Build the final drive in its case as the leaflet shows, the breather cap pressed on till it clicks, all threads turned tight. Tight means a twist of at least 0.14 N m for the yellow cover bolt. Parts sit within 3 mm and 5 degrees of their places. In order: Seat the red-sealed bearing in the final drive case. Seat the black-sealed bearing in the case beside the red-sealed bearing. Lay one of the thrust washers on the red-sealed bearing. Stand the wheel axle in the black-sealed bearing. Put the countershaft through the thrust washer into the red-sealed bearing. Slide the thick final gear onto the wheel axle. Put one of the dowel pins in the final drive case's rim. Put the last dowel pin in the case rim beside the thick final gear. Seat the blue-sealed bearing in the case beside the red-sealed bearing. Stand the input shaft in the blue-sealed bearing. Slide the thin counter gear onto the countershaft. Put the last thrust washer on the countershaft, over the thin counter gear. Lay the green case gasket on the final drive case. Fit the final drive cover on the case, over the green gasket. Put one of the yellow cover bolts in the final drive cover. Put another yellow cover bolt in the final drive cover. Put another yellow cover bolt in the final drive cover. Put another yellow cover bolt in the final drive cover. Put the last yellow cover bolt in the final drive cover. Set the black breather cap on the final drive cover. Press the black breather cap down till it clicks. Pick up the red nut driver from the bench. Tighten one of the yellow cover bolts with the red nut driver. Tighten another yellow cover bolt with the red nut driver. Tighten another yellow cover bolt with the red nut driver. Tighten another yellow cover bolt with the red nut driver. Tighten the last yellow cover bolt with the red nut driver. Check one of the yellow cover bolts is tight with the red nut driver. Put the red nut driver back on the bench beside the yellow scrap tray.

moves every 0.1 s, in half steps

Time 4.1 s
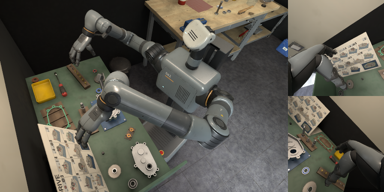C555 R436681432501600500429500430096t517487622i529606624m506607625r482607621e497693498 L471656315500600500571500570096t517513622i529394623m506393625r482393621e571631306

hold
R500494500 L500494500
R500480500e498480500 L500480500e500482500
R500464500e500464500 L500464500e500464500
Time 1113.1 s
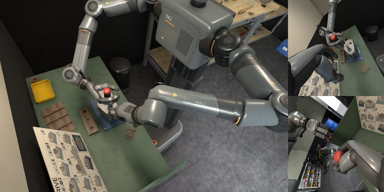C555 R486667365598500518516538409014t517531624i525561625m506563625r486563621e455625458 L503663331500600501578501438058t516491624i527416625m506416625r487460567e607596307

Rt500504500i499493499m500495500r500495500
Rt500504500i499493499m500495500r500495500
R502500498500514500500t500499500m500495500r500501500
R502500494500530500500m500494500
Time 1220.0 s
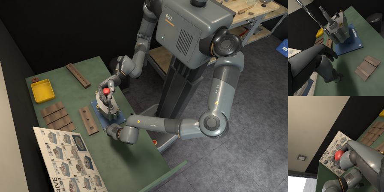C555 R477667354513504401406532488000t516546621i524550624m506545622r487557623e520677486 L488734341500600500578500438058t516491624i527416625m506416625r487460567e578636314

R497510492495528488500t501500500i500497499m500507502r500496498e594512455
R503512492495510492500t501488502i501509500m500516503r500505499e548504480
R504510494492496495500t501480503i502519501m500524504r499508499
R504510496490486499500t501480502m500517501r499508499
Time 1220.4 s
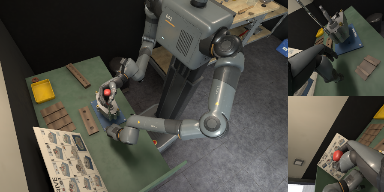C555 R478669353510503401406532492012t517533623i525560625m506564626r486563622e528678482 L488734341500600500579500438058t516491624i527416625m506416625r487460567e578636314

R504502500492472503500i501513500m500510500r499507499
R510500505496456506500m500503499
R514498507496442506500
R514498507496430506500r500501500
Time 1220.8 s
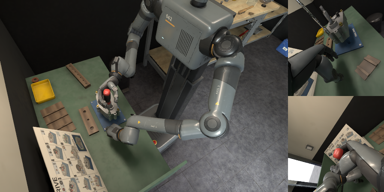C555 R482669353544500410414527457028t517524623i526569625m506569625r485569621e506672492 L488734341500600500579500438058t516491624i527416625m506416625r487460567e578636314

R513500511498422504500
R509502513502420500500
R503500516504422500500
R501498518504422500500e391374426
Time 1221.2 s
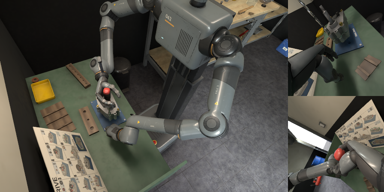C555 R486668357586499449451526417029t517524623i526569625m506569625r485569621e467643489 L488734341500600500579500438058t516491624i527416625m506416625r487460567e578636314

R500498520504422500500t500503501i500496500m500496500r500496500
R502500520508422501500t500504501i500495500m500495500r500495500
R501500518510426501500t500504500i500495500m500495500r500495500
R499500514512436503500t500506500i500495500m500495500r500495500
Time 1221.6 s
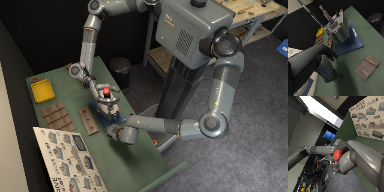C555 R487668363600499502502531405020t517528624i525564625m506564625r486564621e456629468 L488734341500600500579500438058t516491624i527416625m506416625r487460567e578636314

R499500510512452503500t500506500i500495500m500495500r500495500
R500500506510474503500i500495500m500495500r500495500
R502500504508490503500t500505500i499495500m500494500r500495500
R502500502t500506500i499495500m500494500r500495500
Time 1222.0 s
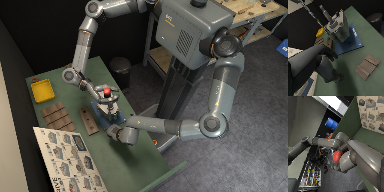C555 R486668365598500519517538409008t517533624i525559625m506558625r486560621e455626458 L488734341500600500579500438058t516491624i527416625m506416625r487460567e578636314

Ri499494500m500494500r501494500
Rt500507500i499494500m500494500r501494499
Rt501508499r501493499
Rt502508498i500497499m500498499
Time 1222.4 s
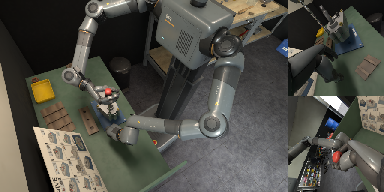C555 R486668365598501519518536408002t514534625i524554626m506551625r487557622e455626457 L488734341500600500579500438058t516491624i527416625m506416625r487460567e578636314

Rt503514496i499493498m500497499r501492499
Rt504519494i499490496m500496498
R500502502504510498500
R502502498504526498500
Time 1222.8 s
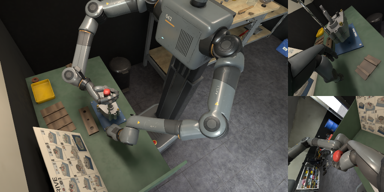C555 R486668364599502514512535407000t517541623i524550624m506550625r487557623e455626458 L488734340500600501579500438058t516491624i527416625m506416625r487460567e578636314

R504502496506542496500r501494497
R504500496508556495500e502494584
R506498494509570493500r501493497e507492593
R505498492509580491500t499505499r500496498
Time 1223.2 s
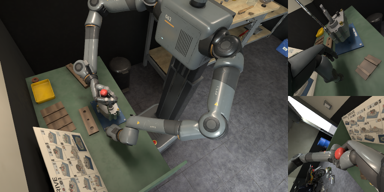C555 R485668359596502471472532409000t519549620i524558626m506545622r486558622e456627474 L488734340500600501579500438058t516491624i527416625m506416625r487460567e578636314

R503500492511578491500e539540597
R504502494511570489500r500497499
R509500493511564489500r500497499
R505498492509568487500r500497499
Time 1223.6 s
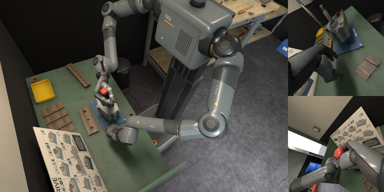C555 R482669355570503429432531434000t519549620i524558626m506545622r486561622e469644492 L487734341500600500579500438058t516491624i527416625m506416625r487460567e578636314

R501496492505572484500e675660519
R494496496505574484500r500497499e700642483
R492496497503574486500e714612450
R494496498501566484500r500497499e702574431
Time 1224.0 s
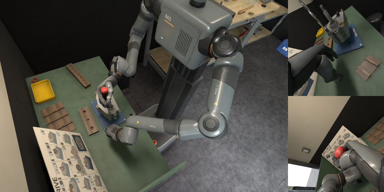C555 R478669353528502404409531474000t519550620i524558626m506546622r486562621e509674491 L487734341500600500578500438058t516491624i527416625m506416625r487460567e578636314

R498496498501554484500r500497499e662540428
R500496498499540484500t499501500i499488496m500503501r500498499e606516446
R504494498499522488500t499491502i500496498m500511502r500501500
R508494499499504490500t498480504i501506499m500514502r500505500
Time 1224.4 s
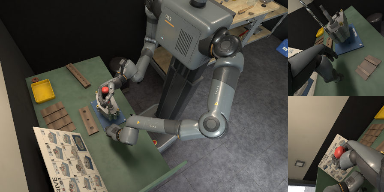C555 R477669353507501400405530493000t519546621i525559626m506551623r486565621e533679481 L488734341500600500579500438058t516491624i527416625m506416625r487460567e578636314

R510496501498492494500t498476503i501512499m500517501r500505500
R508498503500482500500t498482502i501511499m500515501
R506500502500466504500m500510501
R508502503498450506500r500501500
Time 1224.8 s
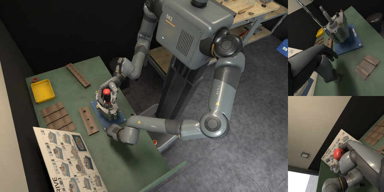C555 R480669353527500404408528474026t517525623i526569625m506568625r485569621e520677487 L488734341500600500579500438058t516491624i527416625m506416625r487460567e578636314

R512502505498436504500
R513500509500426502500
R511498513500422502500
R507498515500424502500
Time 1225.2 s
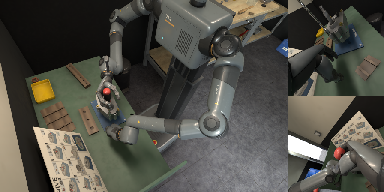C555 R485669356573500432434526429028t517525623i526569625m506569625r485569621e479655494 L488734341500600500579500438058t516491624i527416625m506416625r487460567e578636314

R503498516502426500500
R501498518504426500500e406386419
R499498520506424500500t500505500i500495500m500495500r500495500e437420403
R500500520510422501500e458446391
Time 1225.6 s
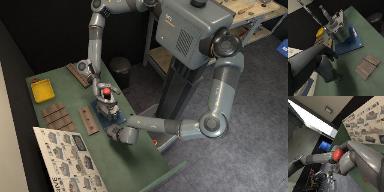C555 R486668361598499480481528406024t517527623i525567625m506567625r486567621e458631478 L488734341500600500579500438058t516491624i527416625m506416625r487460567e578636314

R501500518512428501500t500505500m500494500r500495500
R501500514512440501500t500504500i500495500m500494500r500495500
R501500510510458503500t500504500i500495500m500494500r500495500
R502500506510478503500i500495500m500494500r500495500
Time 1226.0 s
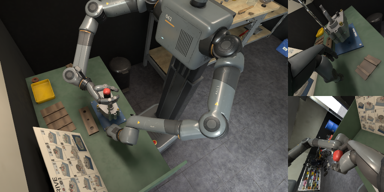C555 R486668365599500517516536408012t517532623i525561625m506559625r486561621e455626459 L488734340500600500579500438058t516491624i527416625m506416625r487460567e578636314

R502500500508500503500t500504500i500495500m500494500r500495500
R502500496502520502500t500504500i500495500m500494500r500495500
R500500494500540500500t500504500i500495500m500494500r500494500
R501500490500554500500t500504500i499495500r501494500
